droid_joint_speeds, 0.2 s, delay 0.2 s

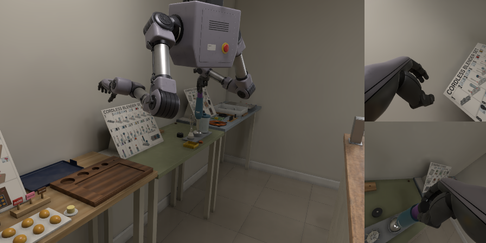R joints -5 35 124 10 -88 48, 431 -435 1116, 0 0 -100, 84 -54 0, 27, tips 15 26 124, 22 68 125, 5 68 125, -12 43 55, -28 40 51. L joints -40 17 139 0 -19 5, 370 281 1144, 67 -2 -74, -72 22 -66, 40, tips 15 -19 124, 23 -74 125, 5 -75 125, -13 -75 122, -34 -75 109. Torso joints 648. Base. Camera -904 909 1393, 72 -64 -26, -65 -75 6

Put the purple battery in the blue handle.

[-0.03, -0.06, -0.08, -0.06, 0.11, -0.03, 0.87, 0.000, 0.000, 0.000, 0.000, 0.000, 0.000, 0.000, 0.000, 0.000, 0.000, 0.000, 0.000, 0.000, 0.000, 0.000, 0.00, -0.01, 0.00, 0.01, 0.00, -0.02, 0.58, 0.000, 0.000, 0.000, 0.000, 0.000, 0.000, 0.000, 0.000, 0.000, 0.000, 0.000, 0.000, 0.000, 0.000, 0.000, 0.000, 0.000, 0.000, 0.00]
